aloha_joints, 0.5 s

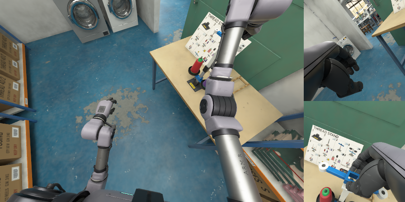R joints 72 -4 60 -21 -94 52, 742 -279 418, 26 21 -94, 63 -77 1, 20, tips 15 29 124, 22 64 125, 5 64 125, -12 42 56, -28 39 51. L joints -22 2 137 -5 -53 5, 409 291 120, 43 6 -90, -90 -4 -43, 25, tips 15 -27 124, 22 -67 125, 5 -67 125, -11 -40 66, -27 -38 59. Torso joints 369. Base. Head 9 67. Camera 218 9 739, 39 6 -92, 16 -99 0
[-0.383, 0.037, 2.392, -0.084, -0.925, 0.087, 0.26, 0.015, -0.027, 0.124, 0.022, -0.067, 0.125, 0.005, -0.067, 0.125, -0.011, -0.040, 0.066, -0.027, -0.038, 0.059, 1.259, -0.068, 1.049, -0.363, -1.648, 0.903, 0.21, 0.015, 0.029, 0.124, 0.022, 0.064, 0.125, 0.005, 0.064, 0.125, -0.012, 0.042, 0.056, -0.028, 0.039, 0.051, 0.369, 0.000, 0.000, 0.000, 0.160, 1.163]

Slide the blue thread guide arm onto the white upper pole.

[-0.383, 0.037, 2.392, -0.084, -0.925, 0.087, 0.25, 0.015, -0.027, 0.124, 0.022, -0.067, 0.125, 0.005, -0.067, 0.125, -0.012, -0.041, 0.066, -0.027, -0.038, 0.059, 1.234, -0.068, 1.064, -0.364, -1.638, 0.905, 0.06, 0.018, 0.059, 0.112, 0.021, 0.048, 0.120, 0.005, 0.048, 0.119, -0.011, 0.041, 0.056, -0.027, 0.040, 0.051, 0.369, 0.000, 0.000, 0.000, 0.160, 1.163]
